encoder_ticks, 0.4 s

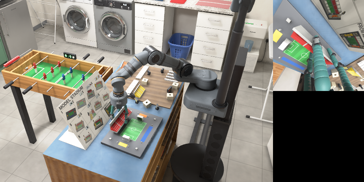R joints -13 -39 50 73 -17 67 -54, 487 403 58, -1 1 -100, 100 -4 -1, 71. Torso joints 755. Base. Camera -76 1466 1173, 31 -74 -60, -92 -40 1
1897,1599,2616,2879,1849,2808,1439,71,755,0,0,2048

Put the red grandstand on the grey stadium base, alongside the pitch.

1898,1596,2625,2878,1856,2791,1445,61,755,0,0,2048
